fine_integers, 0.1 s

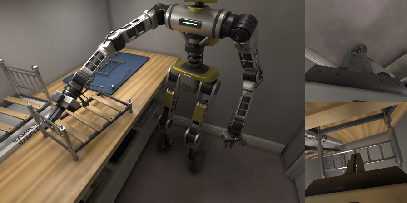R 772 -218 950, 87 6 -50, -7 100 0, 4. L 49 350 512, 0 0 -100, 71 -71 0, 30. Base. Camera 906 397 1430, -62 -48 -62, -62 79 0
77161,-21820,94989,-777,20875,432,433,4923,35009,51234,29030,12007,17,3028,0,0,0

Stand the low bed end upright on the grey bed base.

77149,-21819,94359,-808,20832,368,0,4929,35005,51231,29030,12007,14,3028,3,3,-2
